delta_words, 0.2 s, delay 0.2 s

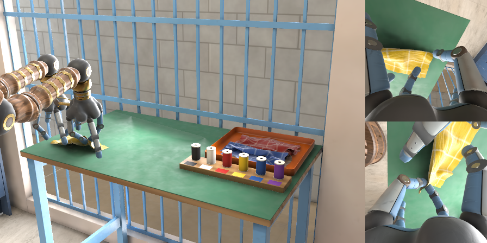R -370 584 1476, -2 99 16, 86 -7 50, 0, tips 0 -11 175, 116 0 177, 0 8 173, -116 0 177. L -522 596 1580, -1 100 -1, -87 -1 -49, 54, tips 0 37 179, 143 0 160, 0 -36 179, -146 0 157. Base. Camera 618, -1 33 94, 100 2 0

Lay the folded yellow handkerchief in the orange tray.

R right 1 up 15 away 4 tipaway 5 cw 1t500516489i500500500m500477483r500500500 L left 3 up 3 near 5 ccw 1 open 2t500500500i504500496m500498500r500500500 B500500500
